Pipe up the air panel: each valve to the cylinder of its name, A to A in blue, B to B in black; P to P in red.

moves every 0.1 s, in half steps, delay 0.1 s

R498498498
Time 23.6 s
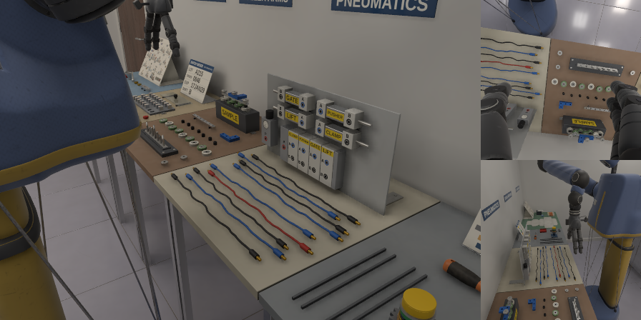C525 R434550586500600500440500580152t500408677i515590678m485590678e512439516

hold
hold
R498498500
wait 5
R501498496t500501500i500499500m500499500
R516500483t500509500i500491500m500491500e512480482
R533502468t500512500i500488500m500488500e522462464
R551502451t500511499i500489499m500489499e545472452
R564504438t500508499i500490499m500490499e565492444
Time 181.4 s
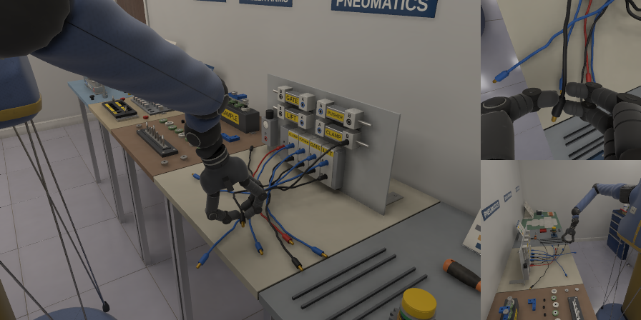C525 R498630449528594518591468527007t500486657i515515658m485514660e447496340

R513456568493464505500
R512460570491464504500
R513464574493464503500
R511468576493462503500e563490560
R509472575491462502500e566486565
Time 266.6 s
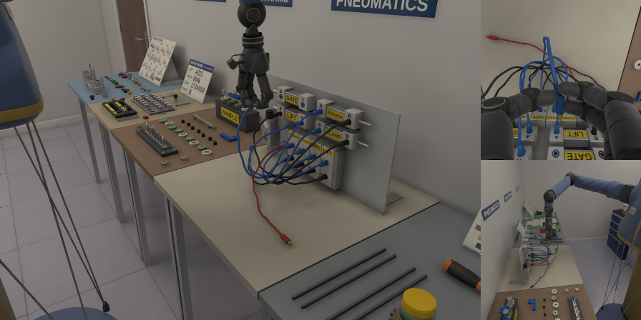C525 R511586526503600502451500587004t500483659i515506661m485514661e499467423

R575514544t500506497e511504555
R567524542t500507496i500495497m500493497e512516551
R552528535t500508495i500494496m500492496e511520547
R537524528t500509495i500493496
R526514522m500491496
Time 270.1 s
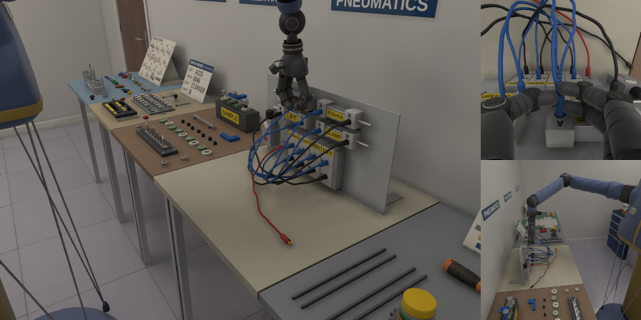C525 R541594544507600503453500588003t500484659i515505660m485514661e503470446

R519494516m500484492
R514496513
hold
R510496510
R503496507
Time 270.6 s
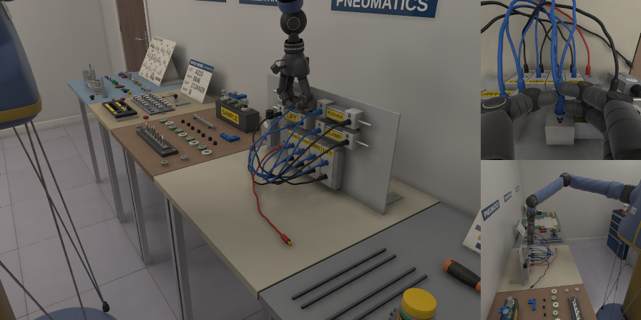C525 R542594544507600503453500588002t500484659i515505660m485514661e503469447

R499496504
R496496501
R496496501
hold
hold
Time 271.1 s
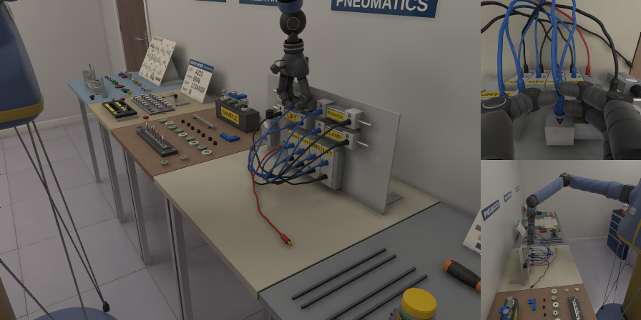C525 R542594544507600504453500588002t500484659i515505660m485514661e503469446

Rt500514491i500490493m500487493
Rt500505496i500501497m500496496
Rt500495500i500514499m500506498
Rt500491501i500518500m500509499
Rt500490502i500517500m500510500
Rt500494500i500509501m500506501
Rt500498499i500503500m500502500
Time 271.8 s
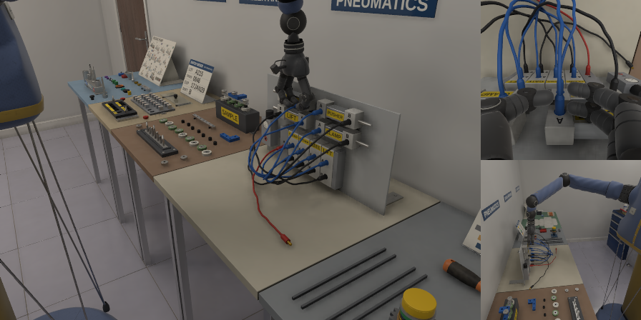C525 R542594544507600504453500588022t500476659i515521660m485522660e503469446

Ri500499500
Rt500501500
hold
R494496499
hold
R492486498
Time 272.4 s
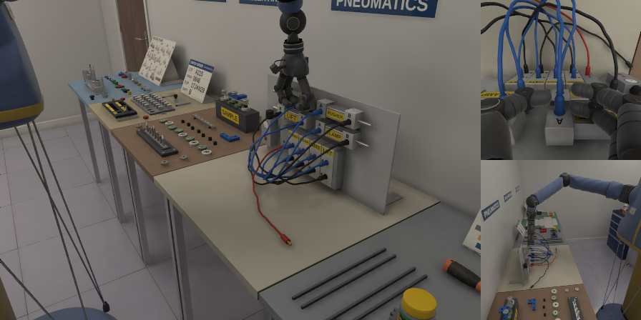C525 R542594544507600503453500588026t500475659i515523660m485524660e503469446

R486470499
R467460501
R440458504
R416466509e496482497
R401480516e498488510
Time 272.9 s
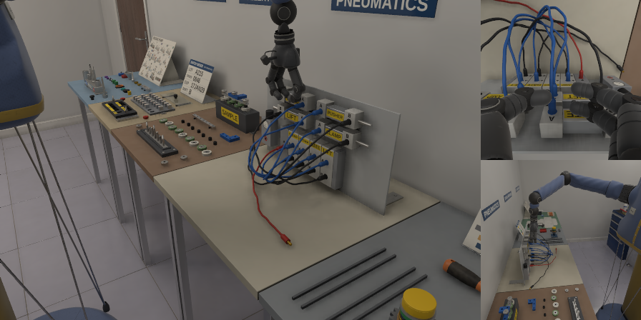C525 R533586545507600504453500588026t500475659i515523660m485524660e502466443

R394496529500502500500e501496516
R398512538500506498500
R412530549501510496500
R428550563503514495500
R449564569506516493500e507540577
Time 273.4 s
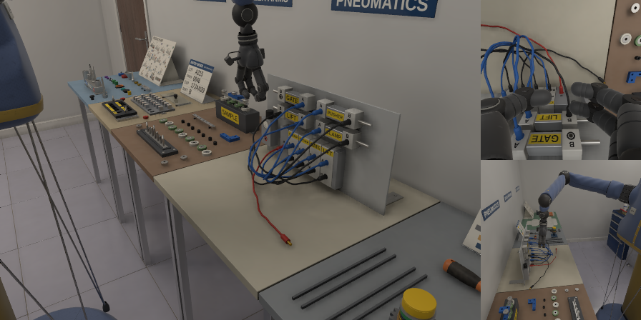C525 R508590555510599504458501591026t500475659i515523660m485524660e502465450

R467570573504518491500e505544587
R476574575504518491500e502552590
R482576576504516491500e498556587
R485574574504516491500e492554588
R485574574504516489500e487556591
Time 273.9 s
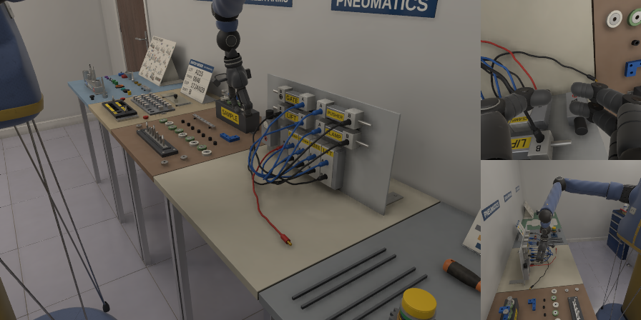C525 R501610575519598504474501596026t500475659i515523660m485524660e503476474

R485578574504516489500e483562591
R489576575504518489500e479566594
R502580568502518490500e476568587
R520580561502516488500e474570574
R538572543502514488500e476564558
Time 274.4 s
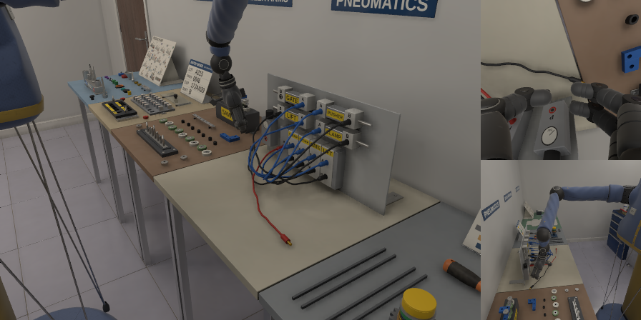C525 R500632595528596502490501599026t500475659i515523660m485524660e497492501

R552562523502514490500e482554537
R555546509502512492500e490538516
R549532500501506494500
R537516497501504496500
R517502497
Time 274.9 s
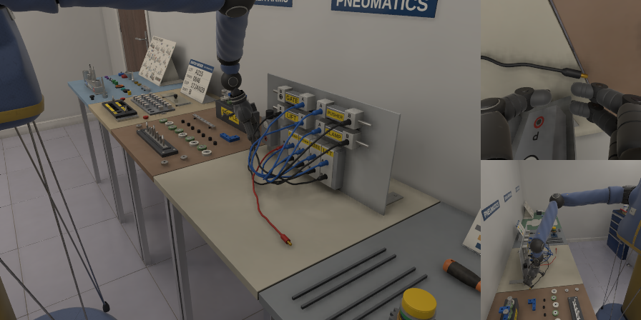C525 R513646599534594499500501600025t500475659i515523660m485524660e493504510

R500498498502500498500
hold
hold
R507514504
R513530507
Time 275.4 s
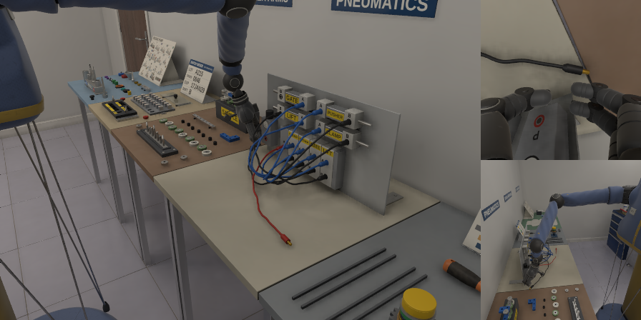C525 R515647599534594500500500600025t500475659i515523660m485524660e493505509

R511538508
R500532510500498498500
R476518509
R453504509e490506518
R443498509
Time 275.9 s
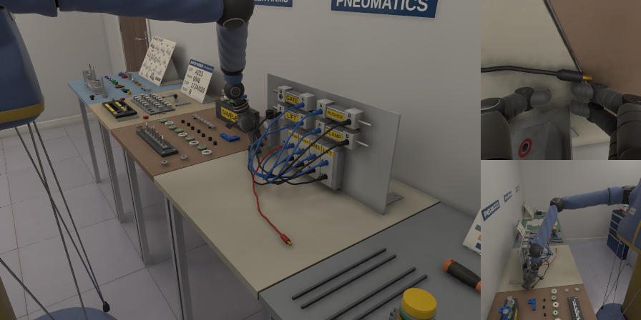C525 R514655601535594500500500600025t500475659i515523659m485524660e491512512

R443498509i500501501
R451498508
R464496507
R479486502500496502500
R490474500500488502500
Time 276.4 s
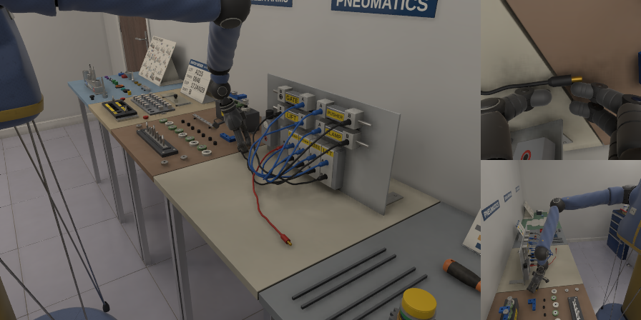C525 R502655603535594501499500600025t500475659i515523660m485524660e490512516

R498472500499478504500
R498482500499468506500e512476480
R498488498498462508500
R498486500498462508500
R498488500496462507500
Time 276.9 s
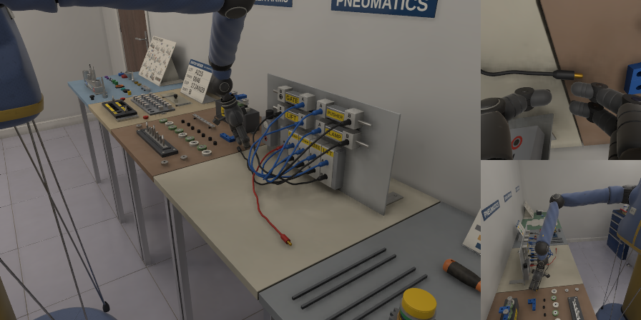C525 R501650603529595508473500596026t500475659i515523660m485524660e493505511

R498488498497462505500
R496486499497462505500e507482485
R494486499496464507500
R494488499496464507500e509504475
R495490497497462505500e509516475
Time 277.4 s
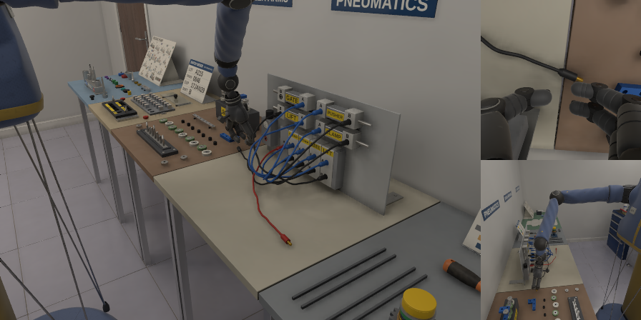C525 R501648603519597513442501581026t500475659i515523660m485524660e495499506

R492492498495462505500
R490492498495462505500
R488496500495464505500
R490496500495464505500
R490498500493464503500e498510502
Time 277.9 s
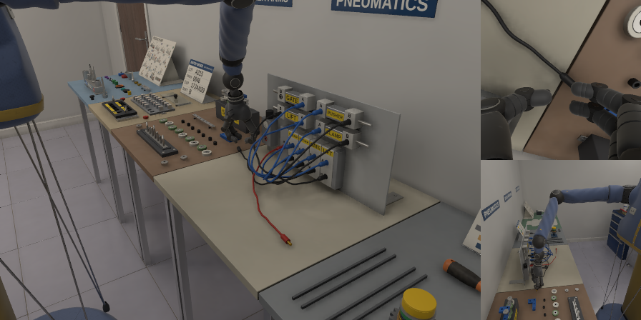C525 R499647603510599514417500556026t500475659i515523660m485524660e497499502

R490500498493462503500e498516500
R488502498493462503500e496510509
R490502500493462503500e492496519
R490502500494464501500
R489500502494464501500
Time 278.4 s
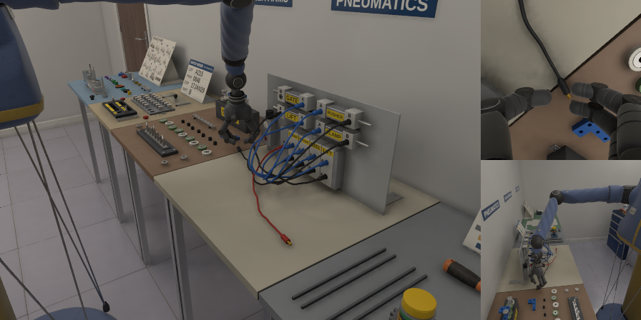C525 R496648602503599510403500523026t500475659i515523660m485524660e496499504

R488504498492464500500
R490502498492466500500
R492500500496478499500
R496498501498492500500
R498496500
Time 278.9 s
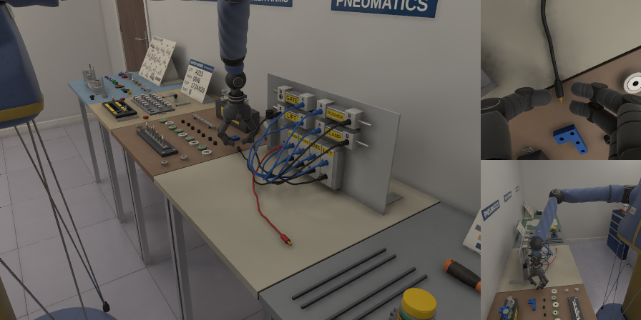C525 R495649602500600506400501496026t500475659i515523660m485524660e493496511

hold
hold
R500496498494490499500e494512519
R501498494486478499500e486520530
R501500494484476499500
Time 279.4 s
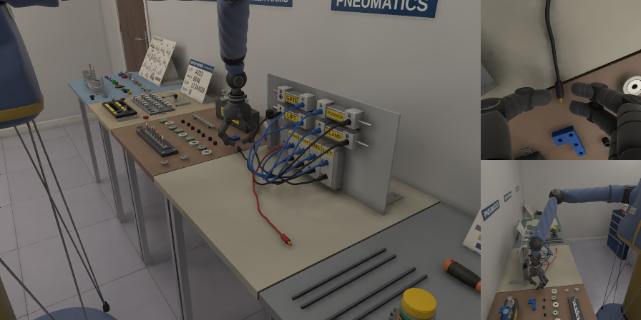C525 R495649601500600502400500491026t500475659i515523660m485524660e493496512

R502506492486478497500
R504520491491486496500
R502532492
R499532494
R498522500e497538504
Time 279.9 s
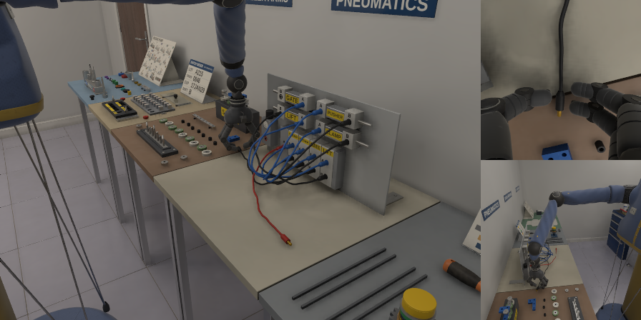C525 R496654599501600493403500478026t500475659i515523660m485524660e489499519

R498512502
hold
Rm500500501
Rm500500501
R498498500502500500500
R498498500508500502500
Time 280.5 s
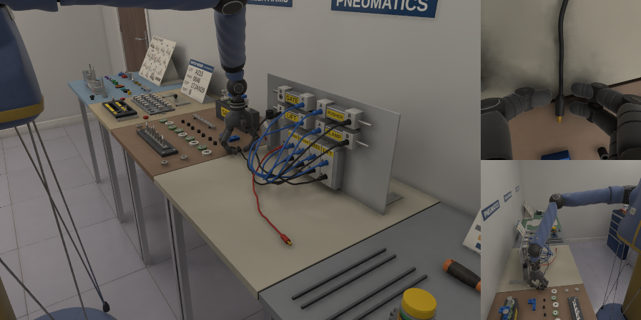C525 R496657599502600494403500478025t500476659i515523660m485523659e489503519

R498498498516500503500
R498498498520500504500
R496496497517500506500
R496496501512500502500
hold
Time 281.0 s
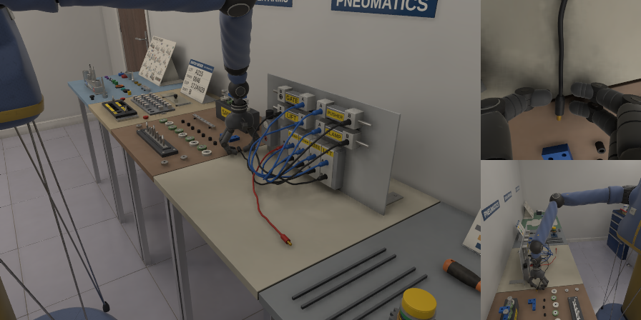C525 R496657599499600506403500478025t500476659i515523660m485523660e494504507

R496498501
hold
Rt500504500i500496501m500496500
R498500500t500505500m500495500
Ri500495500m500495500
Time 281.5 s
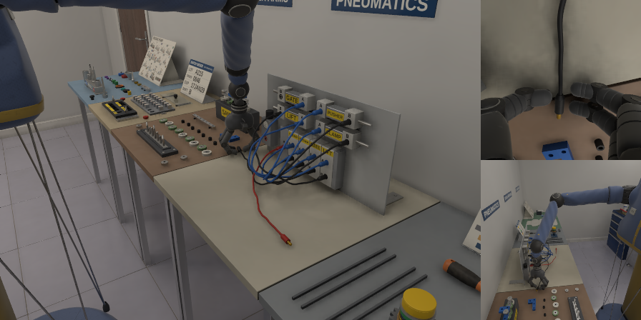C525 R496657599499600508403500478024t500476659i515522660m485523660e495504506

Rt500503500i500495500m500495500
R498498500t500503500i500496501m500495500
Rt500503500i500496501m500495500
R498498500500500500500t500503500i500496501m500495500
Rt500499500i500495501m500499500
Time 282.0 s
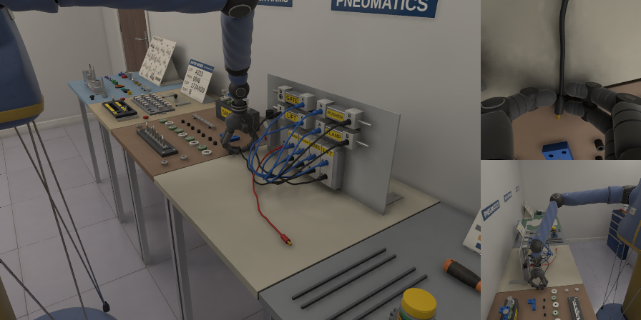C525 R496657599499600508403500478011t500482659i515515660m485515661e495504505

Ri500495500
Ri500495500
Ri500495500
Ri500495500
Ri500495500
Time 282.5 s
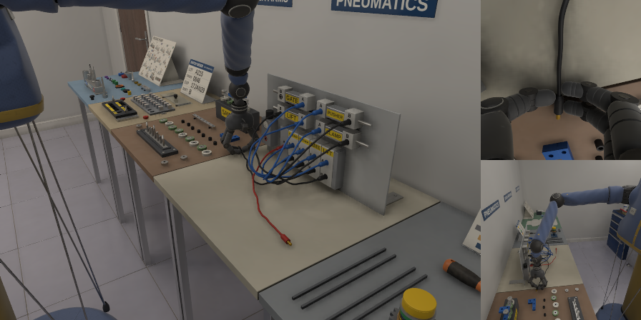C525 R496657599498600508403500478009t500481659i515509660m485514661e495504506

Ri500495500
Rt500505498i500498499m500497498
Rt500508496i500497497m500494497
Rt500511495i500495496m500492496
hold
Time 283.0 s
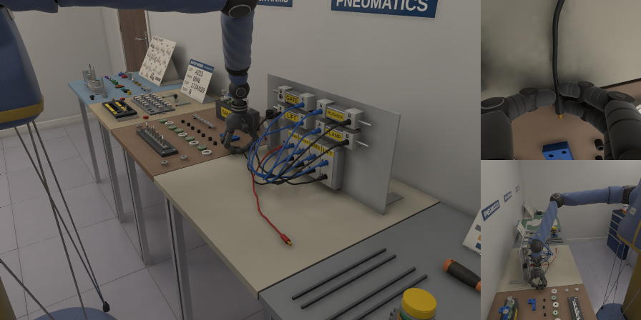C525 R496657599498600508403500478005t500482658i515506660m485514660e495504506

R496496501t500506497i500496498m500494497
R496492501
R498486500t500505498i500497498m500495498
R498478500t500504499i500497499
R498476500
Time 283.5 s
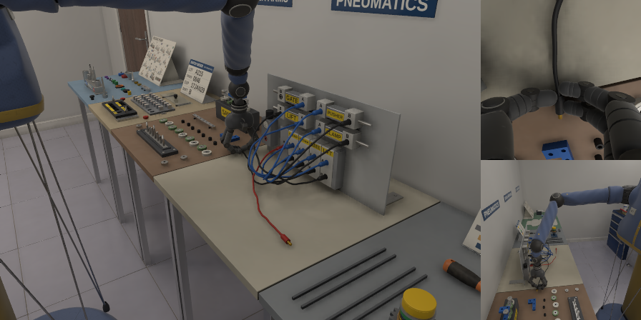C525 R496656599498600508403500478004t500483658i515506660m485514660e495504505

R498484502t500504498
hold
hold
hold
R485472485500508500500
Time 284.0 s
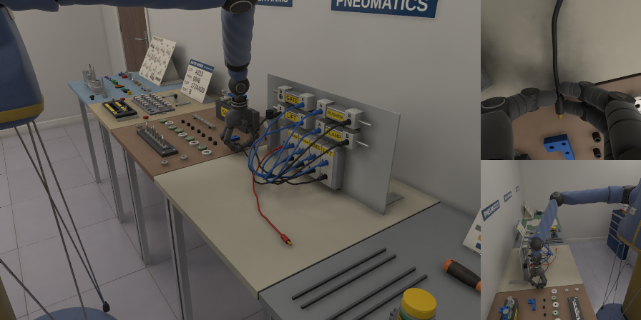C525 R496653599498600508403500478005t500483659i515507660m485514661e496502505

R468446469500518500500
R449444451500526500500t500505498e518472451
R434458435498530500500t500506497i500495497m500494497e516480450
R425468427498532502500t500507497m500493497e516494444
R422476425498532502500t500507496i500494496e516500442
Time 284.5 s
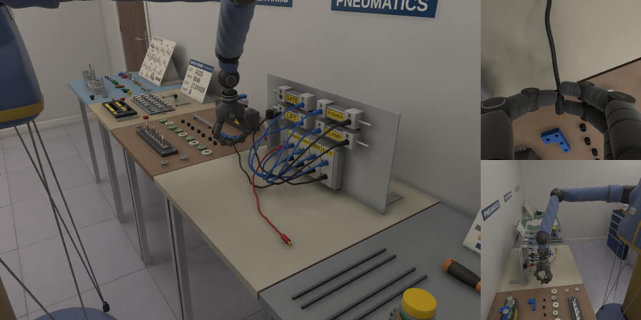C525 R486643589500600508400501495005t500483659i515507661m485514661e500496494

R425480425500532502500t500508496i500493496m500492496e514500444
R431482420498532502500t500509495m500491496e511506447
R444468417498532502500e510494441
R455468409498532502500i500493496e513490429
R475460405498534502500
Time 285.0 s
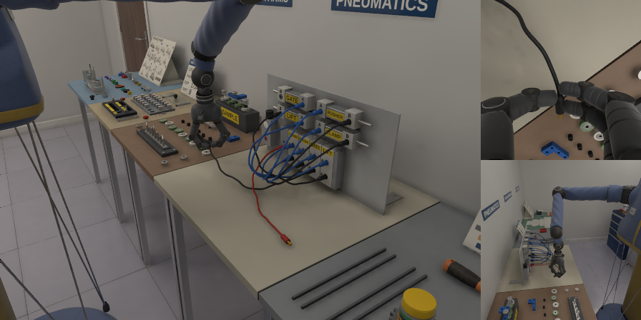C525 R468637568502600508403500526004t500484658i515506660m485514661e503495478

R490460402498532502500
R507450407498532502500
R520448414498532502500e502466400
R535432432498534502500e497454407
R546422456498534502500t500507496i500494496m500492496e493452423
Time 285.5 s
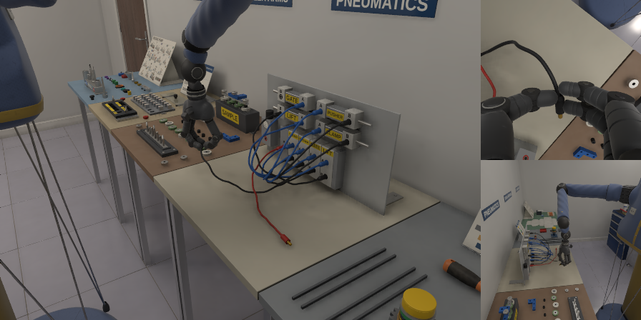C525 R467625543504600507416500554003t500484658i515506660m485514661e505488452

R552416486498532502500t500508496m500491496e492454449
R558408516498532500500t500509496i500493496e494446480
R561414531496532499500e496448501
R560416537498532502500e494454509
R559416539498534502500
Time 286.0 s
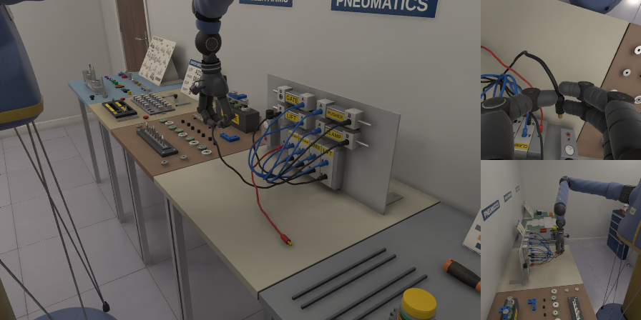C525 R481603540505600505436499577003t500484658i515506660m485514661e503474442

R561420539498532500500
R568436545498520498500
R577456551500510500500e499482535
R580482555500504500500e501492543
R577506555e504510550
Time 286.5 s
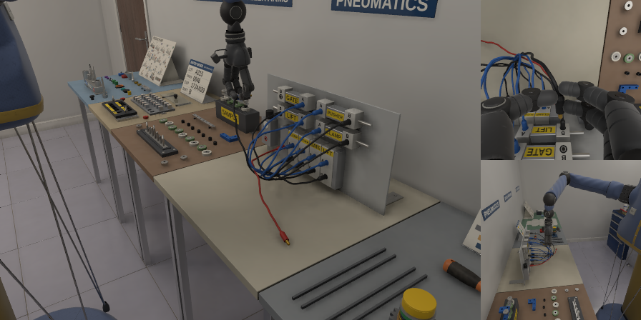C525 R500586551504600503455499589003t500484659i515506661m485514661e502465447

R566524548e504520548
R555528540
R539522528
R525516519
R512506511
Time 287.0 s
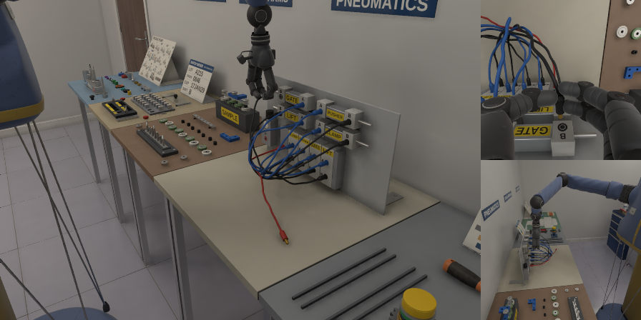C525 R518591563504600503455499589003t500484659i515506661m485514661e503468459

hold
hold
R496498501500500498500
hold
hold
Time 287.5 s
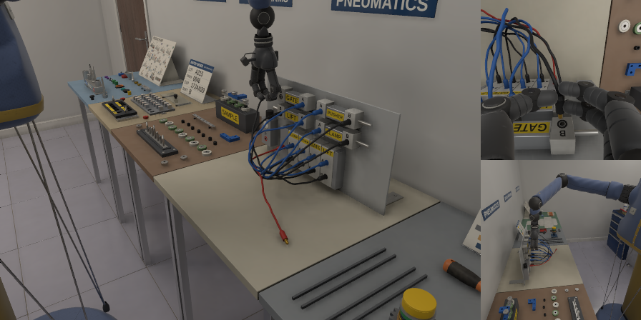C525 R520592564505600503455499589003t500484659i515506661m485514661e503469461

R503498505500500498500
R510500510503500495500
R512500513504500493500
R510500512503500495500
R506500509
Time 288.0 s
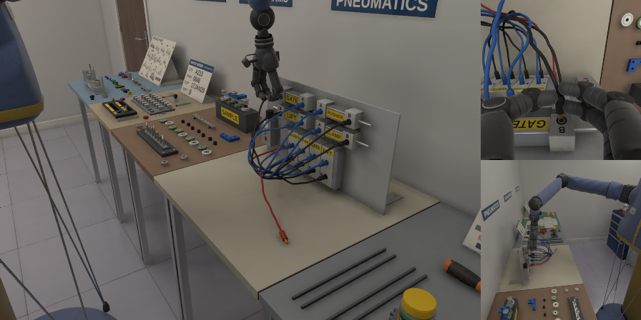C525 R522593566509600505455499589003t500484659i515506661m485514661e503470461

R503502505
R503502505
R503502505
R503498505
R505496505
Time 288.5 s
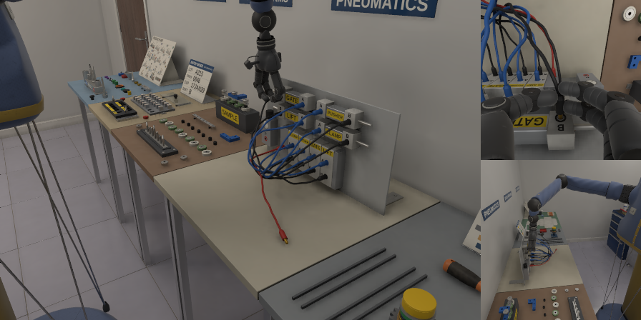C525 R524594567509599506455499589003t500484659i515506661m485514661e503471462

hold
hold
hold
R500496502500498500500t500513492i500490493m500487493
R500494500498496500500t500516490i500487491m500484492
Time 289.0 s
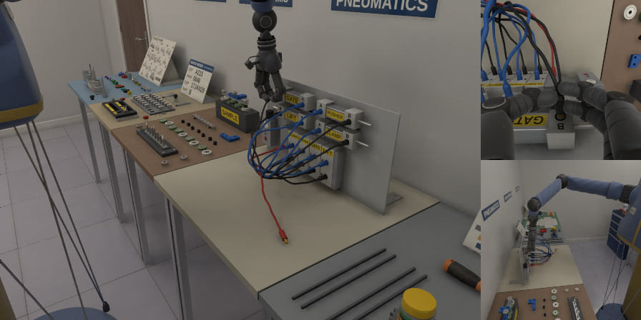C525 R525594568510599506455499589003t500484659i515506661m485514661e503471462

R502494502498494500500e498494508
R505496505498494500500
R509494508
R513496509500498500500
R514496511
